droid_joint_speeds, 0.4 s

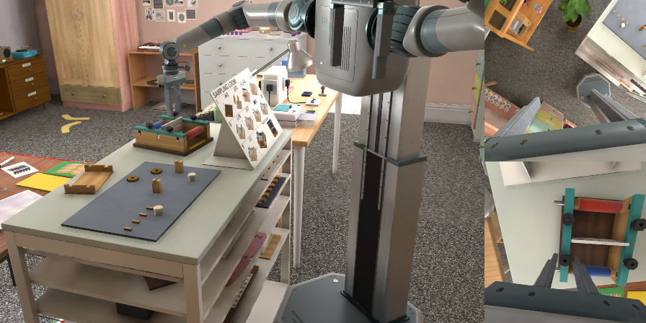R joints 14 88 -35 85 -90 68 -125, 418 -719 109, 0 1 -100, 86 51 1, 38. L joints 120 76 -82 123 -61 116 -125, 384 418 496, 0 0 -100, 0 -100 0, 128. Torso joints 855. Base. Camera 1022 1210 698, -40 -84 -38, -90 44 -2

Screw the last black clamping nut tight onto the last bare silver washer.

[0.00, 0.00, 0.01, 0.00, -0.01, 0.01, -0.16, 1.00, 0.00, 0.00, 0.00, 0.00, 0.00, 0.00, 0.00, 0.00, 0.000, 0.000, 0.000, 0.000]
